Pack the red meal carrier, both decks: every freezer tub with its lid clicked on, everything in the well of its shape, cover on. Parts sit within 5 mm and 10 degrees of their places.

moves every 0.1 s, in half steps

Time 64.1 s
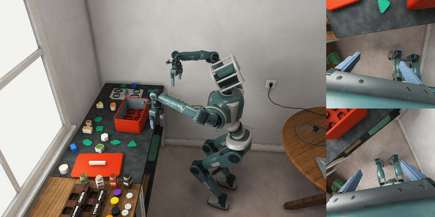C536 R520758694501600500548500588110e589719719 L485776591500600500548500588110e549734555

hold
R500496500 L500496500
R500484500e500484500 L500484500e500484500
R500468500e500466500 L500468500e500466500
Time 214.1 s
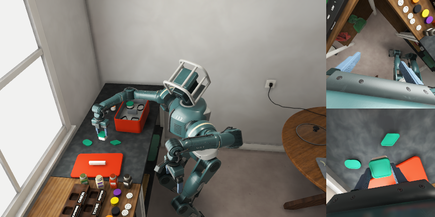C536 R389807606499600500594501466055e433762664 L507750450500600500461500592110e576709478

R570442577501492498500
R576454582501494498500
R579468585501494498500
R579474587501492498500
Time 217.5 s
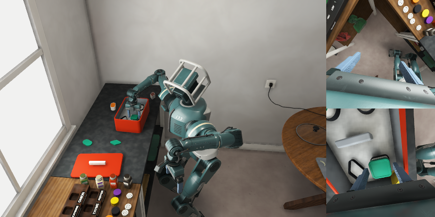C536 R438815660500600501598500481068e489753715 L507750450500600500461500592110e576709478

hold
hold
R499468497500510500500
R493440491500524500500
R473438461500534500500
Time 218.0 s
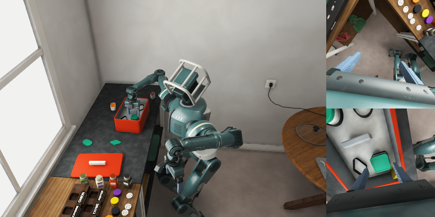C536 R437807658500600501595501470068e488754715 L507750450500600500461500592110e576709478

R449454429500542500496
R434476410500544500500
R430492404500544500500
R430506402500546500500e388514425
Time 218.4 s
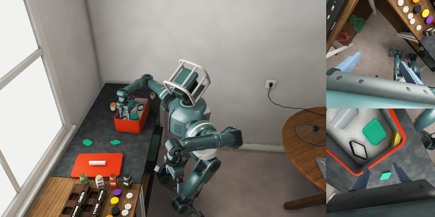C536 R423802639500600501580500440064e464758704 L507750450500600500461500592110e576709478

R432516402498546499500e403510421
R435532406500544500500
R438552414499544502500
R450574432499544502500
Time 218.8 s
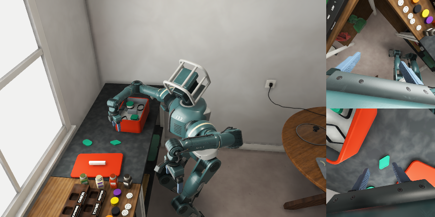C536 R409811619501600501556500417064e445761686 L507750450500600500461500592110e576709478

R465588453499542502500
R480584474499534502500
R491566490499524502500
R496538498499514502500
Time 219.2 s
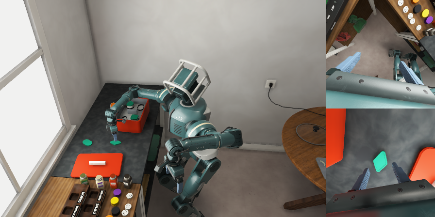C536 R406827614501600501536501407064e441768679 L507750450500600500461500592110e576709478

R500514500
hold
hold
R499528502500498500500
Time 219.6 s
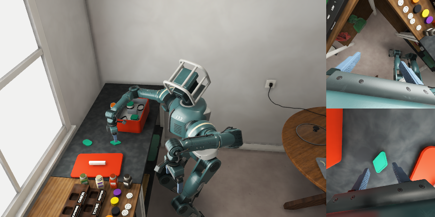C536 R406828614500600500535500406064e441768679 L507750450500600500461500592110e576709478

R498556504501496498500
R501556503
R501536503500500500460
R500518500499500502460
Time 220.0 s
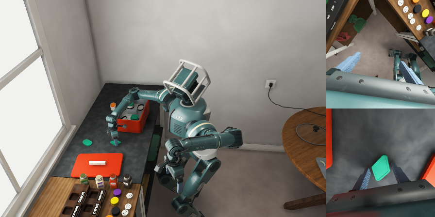C536 R406838614501600501536501407057e441772678 L507750450500600500461500592110e576709478

R500508500500500500460
R500504500500500500460
R500502500500500500490
R500502500500500500490
R500502500500500500490
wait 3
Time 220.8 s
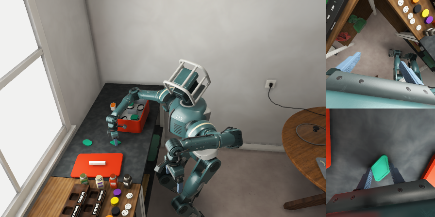C536 R406839614501600501536501407047e441772678 L507750450500600500461500592110e576709478

R500466500500508500500
R500428500500516500500
R500396500500522500500e496460505
R502382505500526500500e496454505
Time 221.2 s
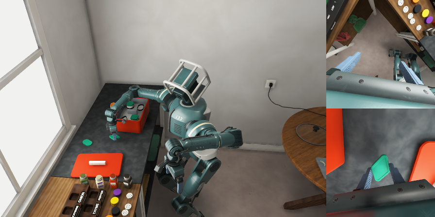C536 R405822614500600501524500403047e441768680 L507750450500600500461500592110e576709478

R513386527500528500500
R524406556501530498500
R538444585501530498500
R548480609501528498500
